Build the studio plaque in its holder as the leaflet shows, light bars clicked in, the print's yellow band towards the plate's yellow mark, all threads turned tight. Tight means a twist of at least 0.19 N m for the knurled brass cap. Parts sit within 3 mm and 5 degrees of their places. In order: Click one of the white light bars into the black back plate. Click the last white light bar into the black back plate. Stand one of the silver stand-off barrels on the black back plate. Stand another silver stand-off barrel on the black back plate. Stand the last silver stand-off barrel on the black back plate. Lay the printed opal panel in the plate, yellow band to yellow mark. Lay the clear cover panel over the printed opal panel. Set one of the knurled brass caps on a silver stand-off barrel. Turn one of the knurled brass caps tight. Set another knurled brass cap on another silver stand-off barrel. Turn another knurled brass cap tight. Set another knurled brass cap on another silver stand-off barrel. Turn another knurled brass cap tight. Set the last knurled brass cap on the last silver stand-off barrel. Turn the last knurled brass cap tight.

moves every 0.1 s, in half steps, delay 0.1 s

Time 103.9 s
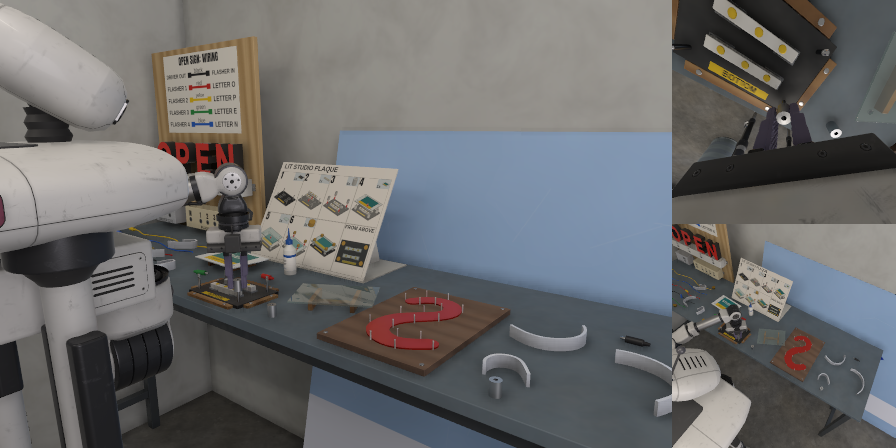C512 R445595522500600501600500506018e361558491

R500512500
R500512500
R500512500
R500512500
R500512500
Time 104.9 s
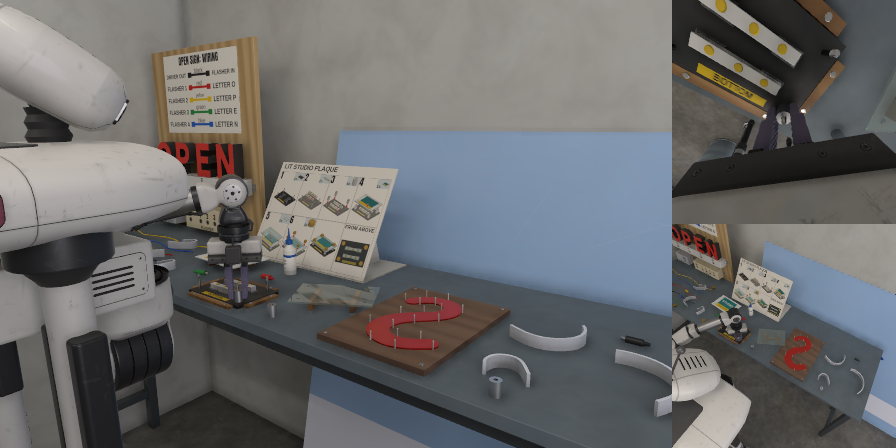C512 R445601522500600501600500506018e360560492

hold
R500502500499500502510
R500502500499500502509
hold
hold
hold
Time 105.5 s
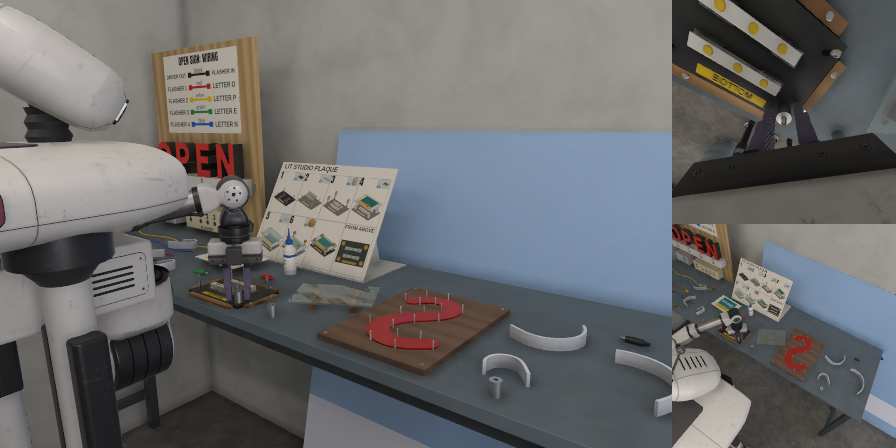C512 R445601522499600501600500506027e360560492

hold
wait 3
R500478500
R501452498
R506426494500504500500
R518420485500514500515
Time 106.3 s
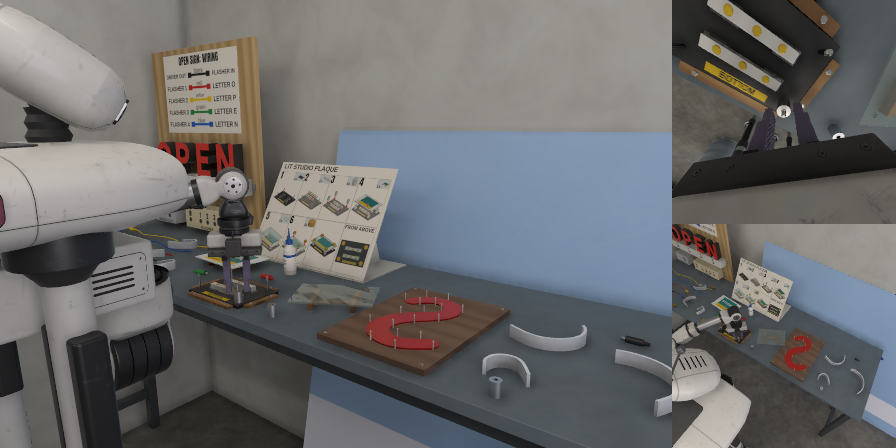C512 R445595521500600501600500506027e361558492

R545436460500532500500
R569462438498550499500
R577492431498556499500
R569514438498550499500
R548536455500536500500
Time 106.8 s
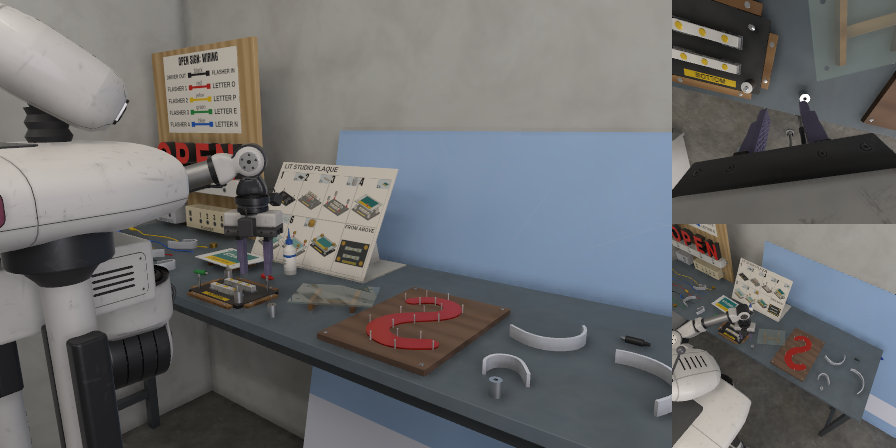C512 R459585509500600500596500471042e371552497

R530548472500522500500
R513552487499510497500
R503546497
R500528500e496522505
R500510500500500500500
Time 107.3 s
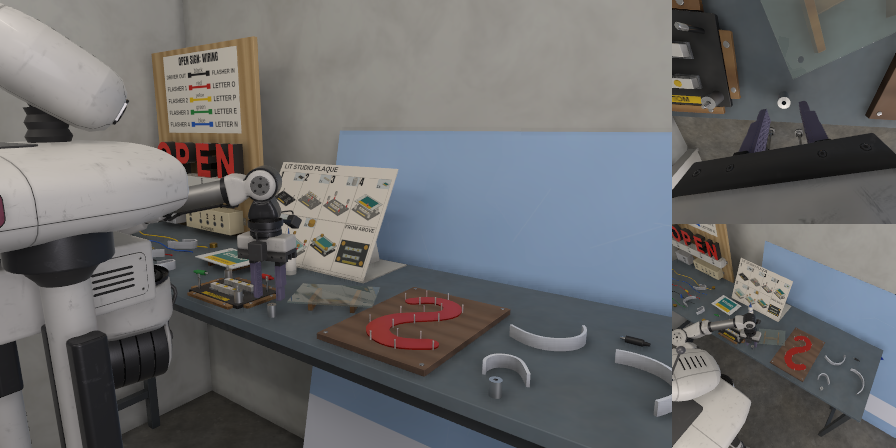C512 R464596504501600500591499458042e375556501

hold
hold
R503514505
R506528508
R506534506
R503530503
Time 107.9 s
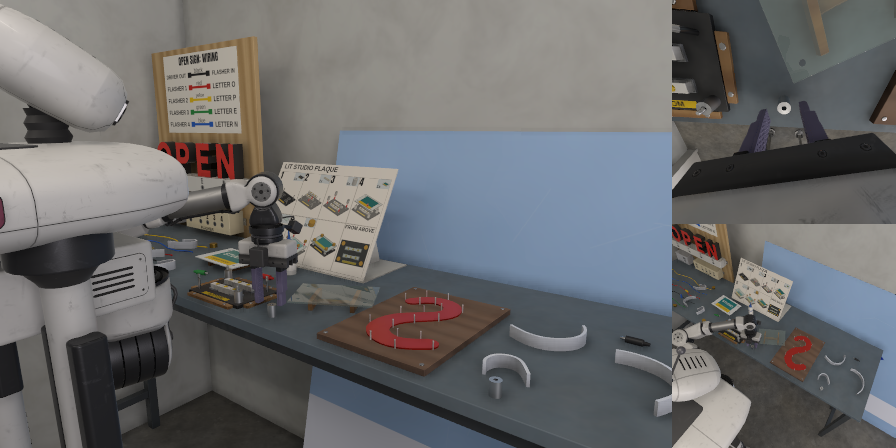C512 R464598504501600500591499458042e375559502

R500520500
hold
hold
R500500500500500500460
R500500500500500500460
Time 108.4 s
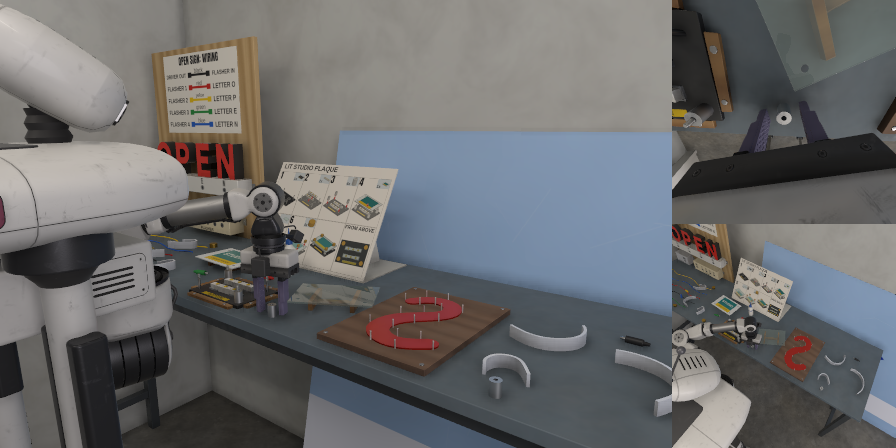C512 R465603505501600500591499458042e375561503

R500500500500500500460
R500500500500500500468
hold
hold
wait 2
R500476500
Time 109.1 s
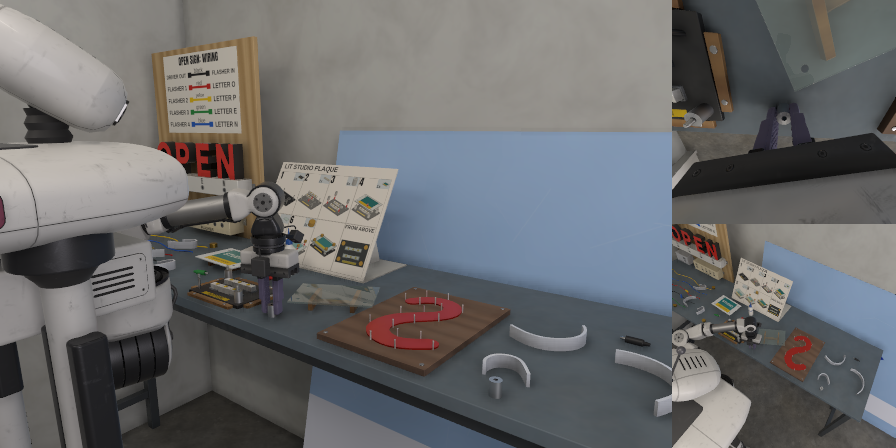C512 R465603505501600500591499458018e375561503

R500452500
R499424502500498500500
R499414510500490500500
R494422532500468500500
R489444553500440500500
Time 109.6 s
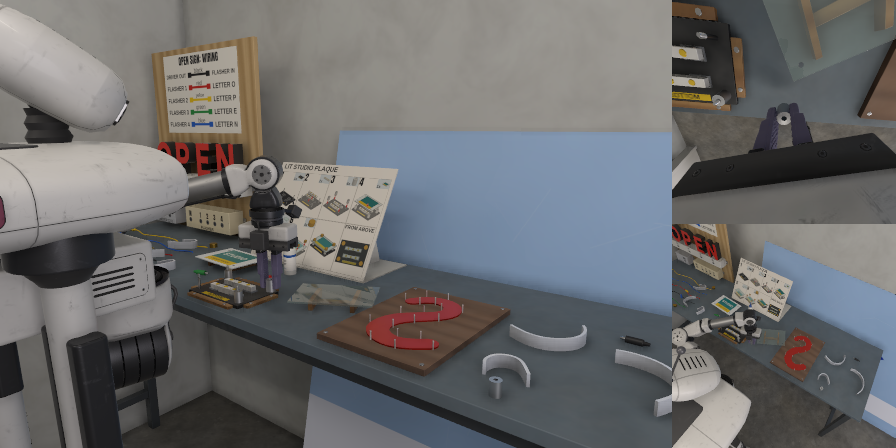C512 R465588506501600500593499463018e376554501

R483470577499418502500
R482488589499404502500e500474487
R480500592500402500500e504504506
R482504589502404501500e506506508
R486512575502418501500
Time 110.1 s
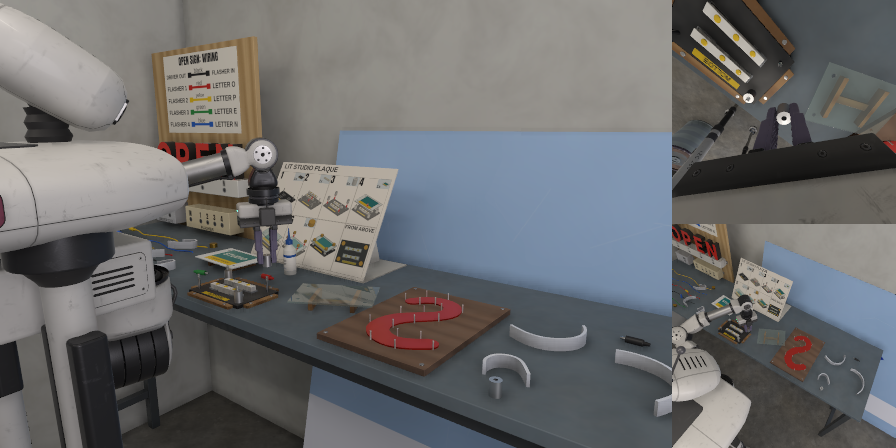C512 R461582526501600499593500536018e377547498

R490518558502436501500
R493532535500462500500
R496538518500482500500
R499528504
R500512500
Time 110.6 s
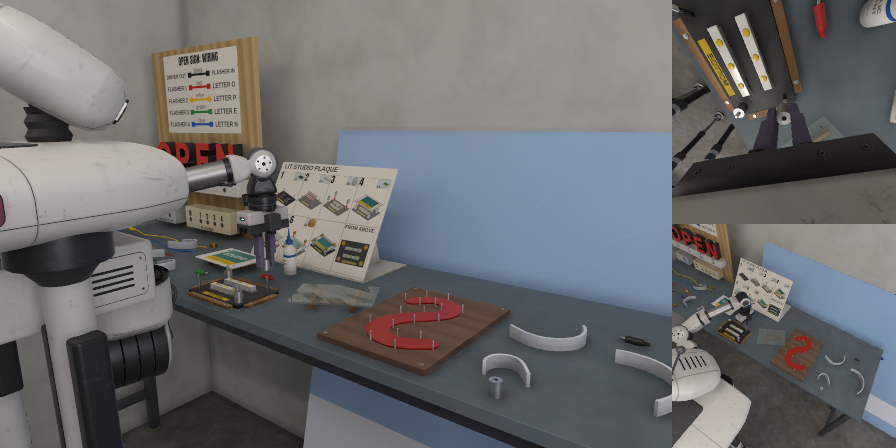C512 R459589537500600500571500570018e377547499

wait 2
R502502501
R502506501
R501510503
R501512503502500501500
R502512501
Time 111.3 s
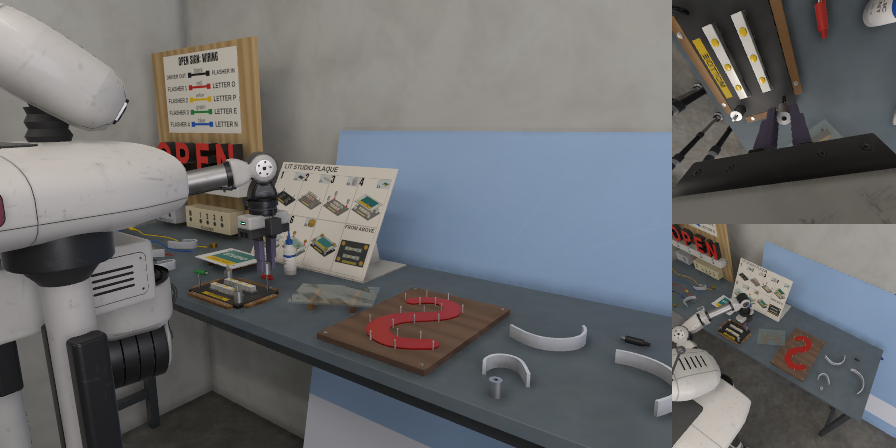C512 R459590537500600500571500570018e377548499

R500512500
R500512500
R500514500
R500512500
R500512500
